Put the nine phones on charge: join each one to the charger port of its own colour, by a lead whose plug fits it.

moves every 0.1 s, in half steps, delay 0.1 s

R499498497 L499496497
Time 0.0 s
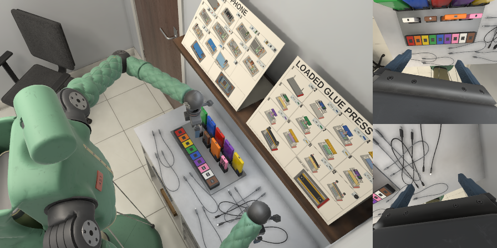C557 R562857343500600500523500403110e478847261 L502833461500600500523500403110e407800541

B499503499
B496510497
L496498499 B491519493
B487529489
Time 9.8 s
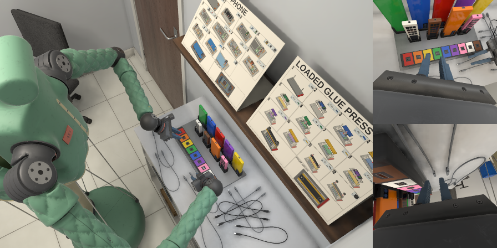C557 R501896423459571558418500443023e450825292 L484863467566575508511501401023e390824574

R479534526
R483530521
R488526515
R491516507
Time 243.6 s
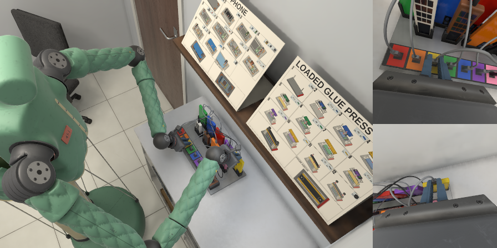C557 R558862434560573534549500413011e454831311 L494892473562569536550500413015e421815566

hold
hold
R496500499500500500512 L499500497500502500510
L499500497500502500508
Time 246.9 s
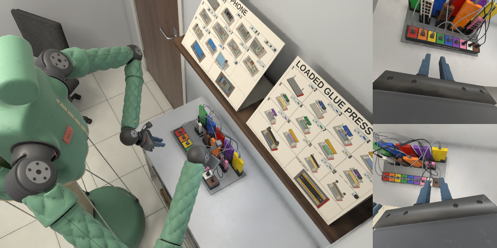C557 R525831414537587533574494433023e455811283 L461865457567570522542489410023e416815569

hold
hold
hold
hold
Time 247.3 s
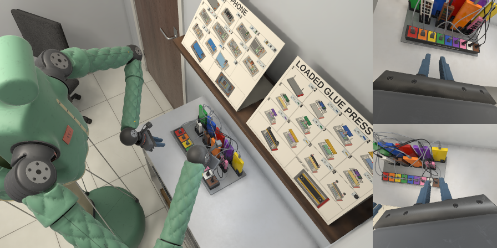C557 R525831414537587533574494433023e455811283 L461865457567570522542489410023e416815569

done
